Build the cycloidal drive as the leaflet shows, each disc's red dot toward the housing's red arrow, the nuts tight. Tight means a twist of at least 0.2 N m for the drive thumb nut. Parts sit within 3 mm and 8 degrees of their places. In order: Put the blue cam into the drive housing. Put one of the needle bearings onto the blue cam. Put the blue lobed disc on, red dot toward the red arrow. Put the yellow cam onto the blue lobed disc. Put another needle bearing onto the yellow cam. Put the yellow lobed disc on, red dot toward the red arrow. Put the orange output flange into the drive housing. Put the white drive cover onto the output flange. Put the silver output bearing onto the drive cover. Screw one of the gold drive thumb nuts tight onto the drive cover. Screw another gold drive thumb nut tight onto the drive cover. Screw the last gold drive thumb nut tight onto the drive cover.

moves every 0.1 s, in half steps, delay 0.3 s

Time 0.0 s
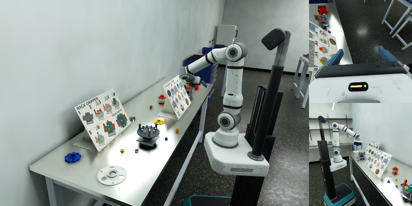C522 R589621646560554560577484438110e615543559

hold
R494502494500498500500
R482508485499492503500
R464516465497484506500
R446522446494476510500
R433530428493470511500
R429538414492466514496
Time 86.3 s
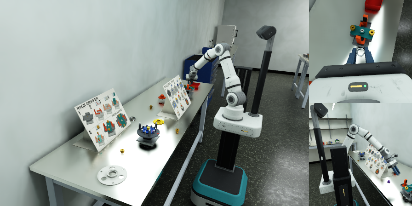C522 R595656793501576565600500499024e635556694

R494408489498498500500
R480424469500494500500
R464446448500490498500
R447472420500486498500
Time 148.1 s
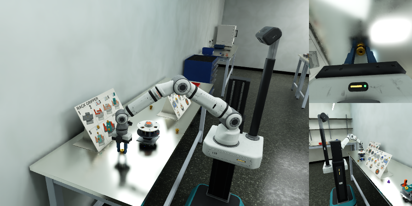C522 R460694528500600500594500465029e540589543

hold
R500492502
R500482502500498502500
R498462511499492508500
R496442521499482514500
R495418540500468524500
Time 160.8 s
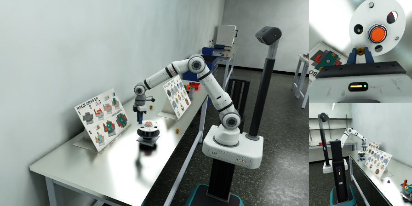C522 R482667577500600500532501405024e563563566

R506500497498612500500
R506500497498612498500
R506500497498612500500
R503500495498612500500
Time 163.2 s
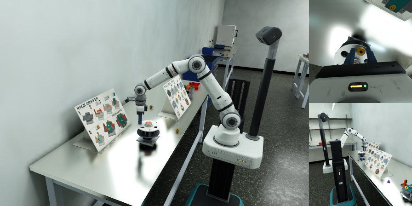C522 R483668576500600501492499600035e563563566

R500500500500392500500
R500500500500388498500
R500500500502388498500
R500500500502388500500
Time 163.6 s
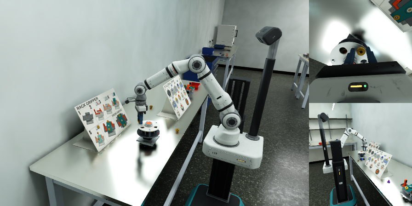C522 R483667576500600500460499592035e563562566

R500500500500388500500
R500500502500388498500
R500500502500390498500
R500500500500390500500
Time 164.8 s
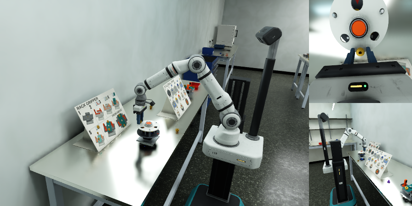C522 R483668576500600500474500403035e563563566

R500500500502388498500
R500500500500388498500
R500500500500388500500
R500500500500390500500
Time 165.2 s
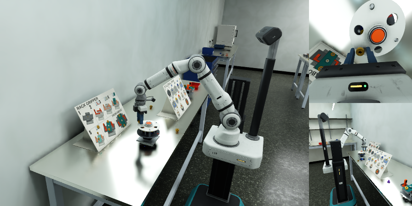C522 R483667577500600501553501415035e563562566

R500500500502390500500
R500500500502388500500
R500500500500388498500
R502500500500388498500
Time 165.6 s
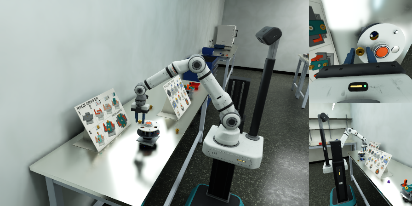C522 R483667577500600500598500481035e563563566

R500500500500388500500
R500498500500396500500
R500498500502434500500
hold
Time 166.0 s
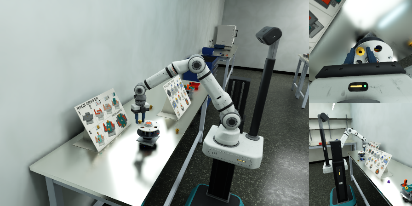C522 R483668577500600500581500559035e563563566

R500500500500496500500
R500500500500500500465
hold
R500500500
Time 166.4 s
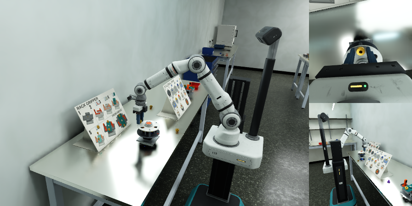C522 R483667576500600501542499591035e563562566

hold
hold
hold
R500500500498508500500
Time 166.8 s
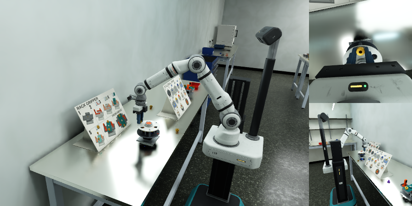C522 R483667577500600501542499591024e563563566

R500500500498546500500
R500500500500586502500
R500500500500606502500
R500500500498612502500
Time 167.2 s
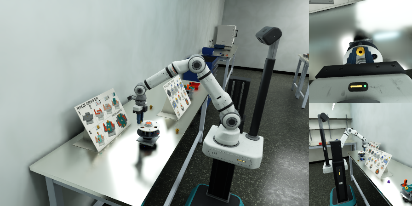C522 R483667577500600500548500588024e563563566

R500500500498612502500
R502500500498612502500
R502500500498612502500
R502500500498612500500
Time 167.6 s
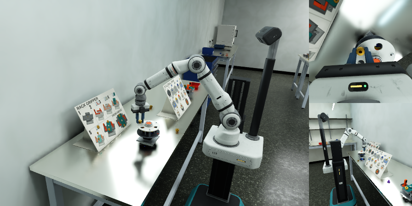C522 R483668576500600501596500529024e563563566

R502500500500612500500
R502500500500612500500
R504500499498612500500
R504500499500612502500
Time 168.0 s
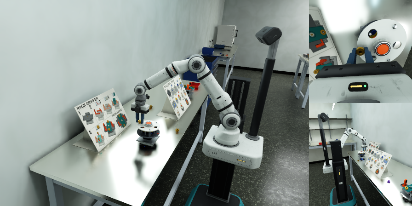C522 R483668577500600500587500450024e563563566

R504500499500612500500
R504500499498612500500
R504500499498612500500
R504500499498612500500
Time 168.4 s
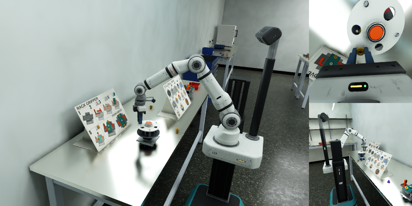C522 R482668577499600501522501403024e563563566

R504500497498612500500
R504500497498612500500
R504500497498612500500
R504500497498612502500
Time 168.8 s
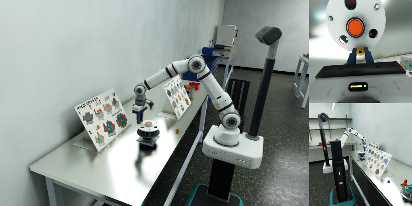C522 R483668577500600501444500417024e563563566

R504500497498612502500
R504500497498612502500
R502500498498612500500
R502500498498612500500
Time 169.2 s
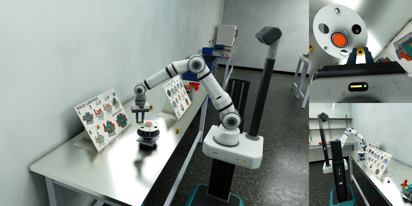C522 R483668577500600501401500485024e563563566

R502500498500612502500
R502500498500612502500
R502500498498612502500
R502500498498604502500
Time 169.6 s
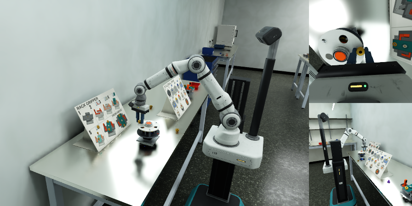C522 R483668577500600500422500563024e563563566

R500500498500566500500
hold
R500500498500504500500
hold
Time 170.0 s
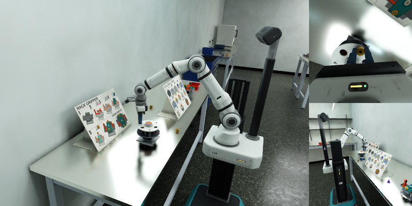C522 R483668577500600500487500599024e563563566

hold
R500500498500498500511
hold
hold
hold
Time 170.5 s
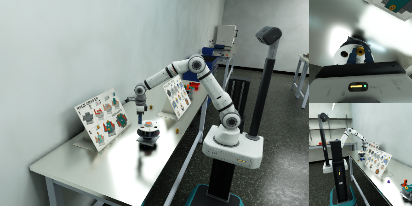C522 R483668577500600500492500600024e563563566

R500500500500492500500
R500500500500454500500
R500500500500414500500
R500498502500394500500
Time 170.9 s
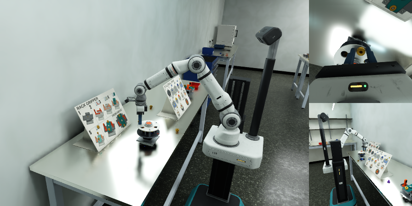C522 R483668576500600500490500600035e563563566

R500498502502388500500
R502500500502388498500
R502500498502388498500
R500500500500388498500
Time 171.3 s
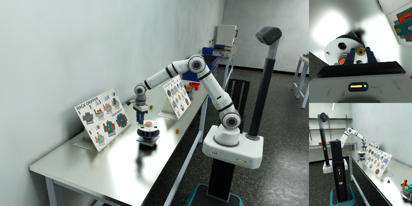C522 R483668577499600500434499575035e563563566

R500500500500388498500
R500500500500388500500
R500500500500388500500
R500500502500388498500
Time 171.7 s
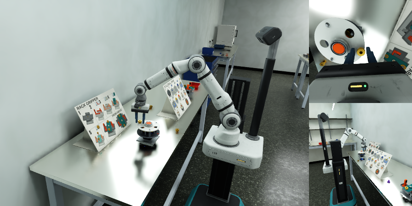C522 R483668577500600500400500503035e563563566

R500500500502388498500
R500500500502390500500
R500498500500390500500
R500500500500388498500
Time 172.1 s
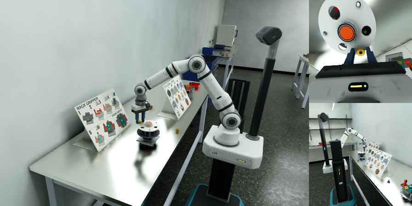C522 R483668577500600500430500428035e563563566

R500500500502388498500
R500500500502388500500
R500498500500388500500
R500500500500388498500
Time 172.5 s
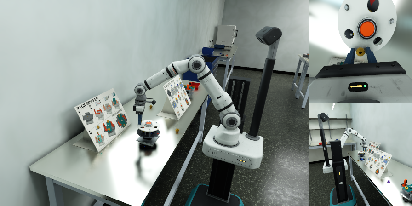C522 R483668577500600500504500400035e563563566

R500500500502388498500
R500500500502388500500
R500500500500388500500
R500500500500388500500
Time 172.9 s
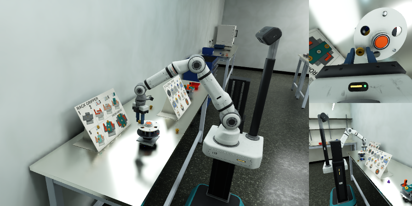C522 R483668577500600500576500435035e563563566

R500500500500388500500
R500498500502388498500
R500500500502390498500
R500500500500390500500
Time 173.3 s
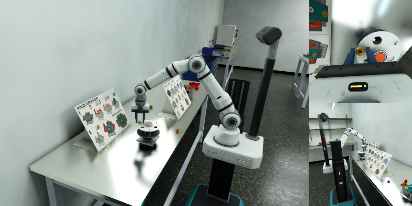C522 R483668577500600500599500512035e563563566

R500500500500396500500
R500498500500434500500
R500500500500474500500
hold
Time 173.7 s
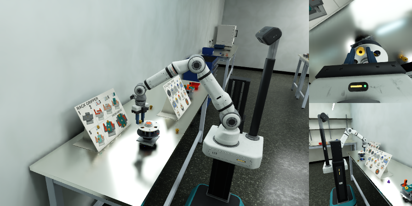C522 R483668577500600500559500580035e563563566

R500500500500500500465
R500500500
hold
hold
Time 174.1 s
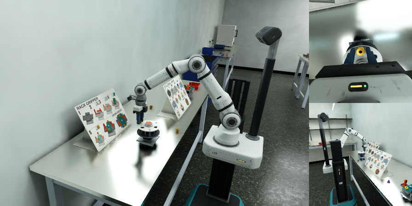C522 R483668577500600500542500591035e563563566

hold
hold
R500500500500508500500
R500500500500546500500
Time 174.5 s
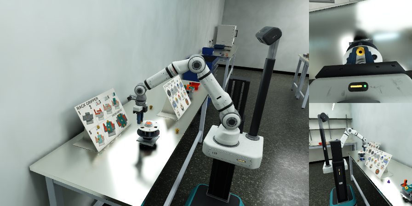C522 R483668577500600500542500591024e563563566

R500500500500588500500
R500500500500608500500
R500500500498610502500
R500500500498612502500
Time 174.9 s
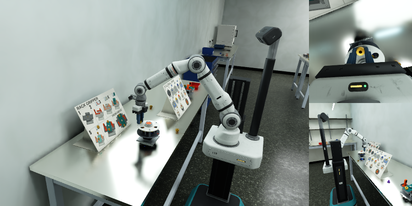C522 R483668577500600501561500579024e563563566

R502500500500612502500
R502500500500612502500
R502500500498612502500
R502500500498612500500
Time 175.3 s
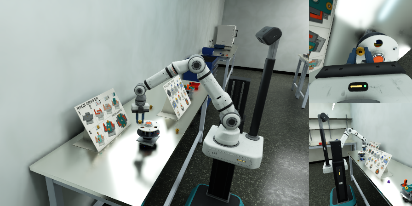C522 R483668576500600500600500509024e563563566

R502500500500612500500
R504500499500612500500
R504500499500612500500
R504500499500612500500
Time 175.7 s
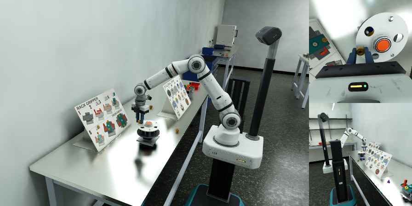C522 R483668577500600500575501433024e563563566

R504500499498612502500
R504500499498612502500
R504500499498612500500
R504500497498612500500
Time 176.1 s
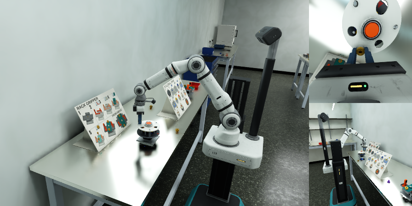C522 R482668577500600501502501400024e563563566

R504500497498612500500
R504500497498612500500
R504500497498612500500
R504500497498612502500
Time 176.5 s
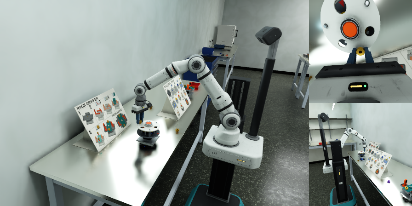C522 R483668577499600501428500431024e563563566

R503500495498612502500
R501500496498612502500
R501500496498612502500
R501500496498612502500
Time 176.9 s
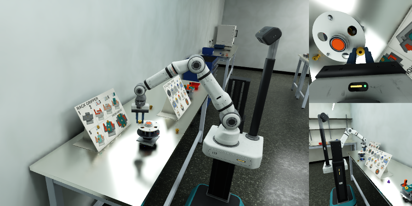C522 R483668577500600501400500506024e563563566

R502500498498612502500
R502500498500610502500
R502500498500604502500
R500500498500566500500
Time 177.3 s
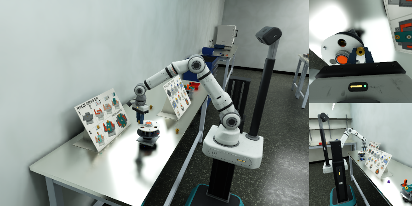C522 R483668577500600500436500577024e563563566

R500500498500524500500
R500498498500504500500
hold
hold
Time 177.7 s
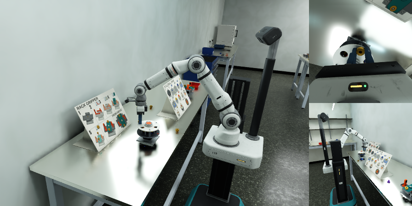C522 R483668577500600501491499600024e563563566

R500498498500500500511
hold
hold
R500500500
R500500500500492500500
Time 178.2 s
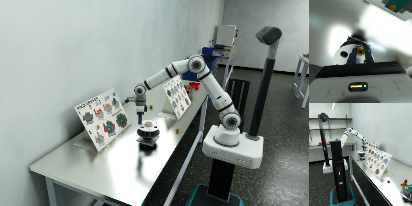C522 R483668577500600501492499600024e563563566

R500500500500456500500
R500500500500416500500
R500500502500396500500
R500500500500394500500
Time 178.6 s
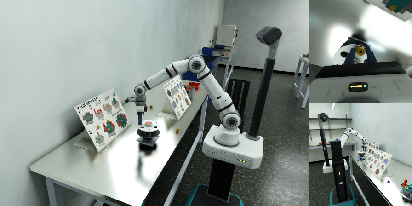C522 R483668577500600501490499599035e563563566

R500500500502394498500
R502500500502394498500
R500500500500394498500
R500498500500394500500
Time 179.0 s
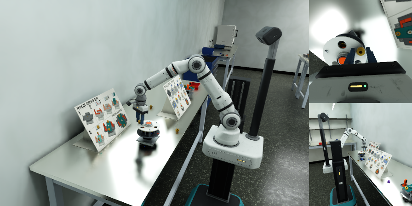C522 R483668577499600500429499570035e563563566

R500500500500392500500
R500500500500392500500
R500500500502394498500
R500500500502394498500
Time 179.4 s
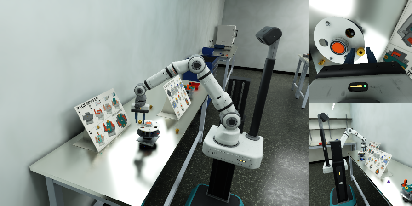C522 R483668577500600500400500500035e563563566

R500500500500394498500
R500500500500394500500
R500500500500394500500
R500498500502400500500
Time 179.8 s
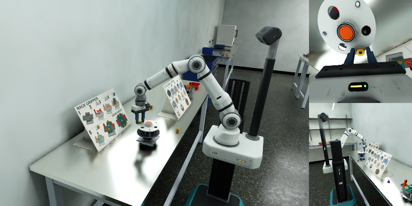C522 R483668576500600501430500429035e563563566

R500500500502436500500
R500500500500476500500
hold
R500500500500500500465
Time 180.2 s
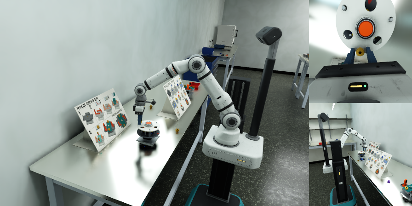C522 R483668577500600500498500400035e563563566

hold
hold
hold
hold
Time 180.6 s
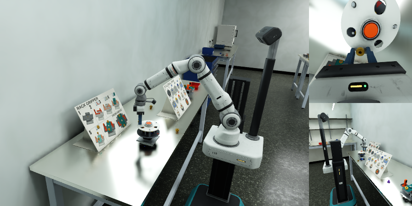C522 R483668577499600500509500400035e563563566

hold
R502498498500508498500
R502498498500544500500
R502500498500584500500
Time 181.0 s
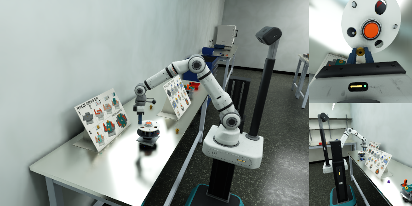C522 R483668577499600501509501400024e563563566

R502500498498604500500
R502498498498608500500
R502500498498608502500
R502500500498608502500
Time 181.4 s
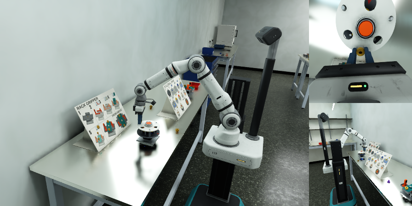C522 R483668577500600501479501402024e563563566

R502500500498608502500
R502500500498608500500
R502500500498608500500
R502498500498608502500
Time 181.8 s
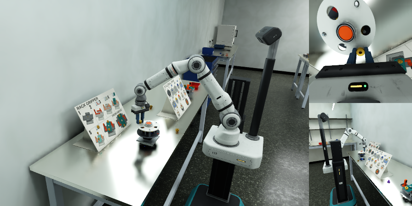C522 R483668577500600501416500446024e563563566

R502498500500608502500
R502498500500608502500
R502500500500610502500
R502500500500604502500
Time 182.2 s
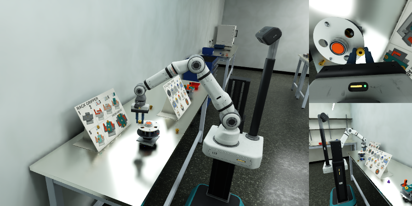C522 R483668577500600500402500521024e563563566

R504500499498568500500
hold
R502498500500506500500
hold
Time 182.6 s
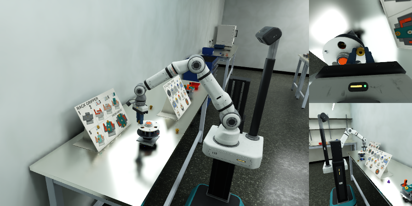C522 R483668577500600501443499582025e563563566

hold
R502498498500544500500
R502498498500582500500
R502500498500566500500
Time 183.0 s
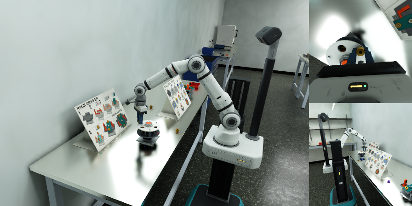C522 R483668577500600500453500588024e563563566

hold
hold
hold
hold
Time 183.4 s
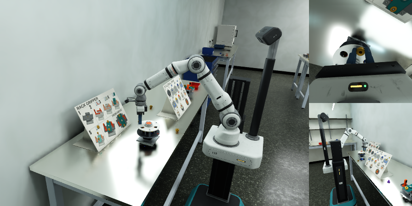C522 R483668577500600501490499599025e563563566

R500498500500500500514
hold
hold
hold
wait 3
